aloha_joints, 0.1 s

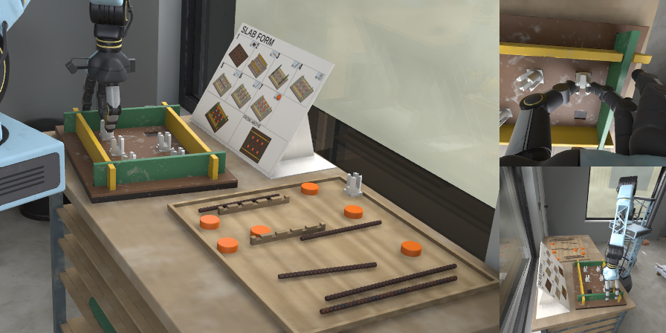R joints -28 55 10 84 -10 42 -25, 693 436 868, -2 2 -100, 41 91 1, 21, tips 0 -23 175, 30 94 176, 0 21 178, -30 95 176. Torso joints 570. Camera -492 -1059 1556, 70 60 -39, 67 -74 6
[-0.487, 0.964, 0.167, 1.464, -0.170, 0.732, -0.437, 0.14, 0.000, -0.023, 0.175, 0.030, 0.094, 0.176, 0.000, 0.021, 0.178, -0.030, 0.095, 0.176, 0.570]

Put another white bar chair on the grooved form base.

[-0.487, 0.970, 0.167, 1.464, -0.171, 0.726, -0.436, 0.04, 0.000, -0.008, 0.170, 0.030, 0.094, 0.176, 0.000, -0.003, 0.168, -0.030, 0.095, 0.176, 0.570]
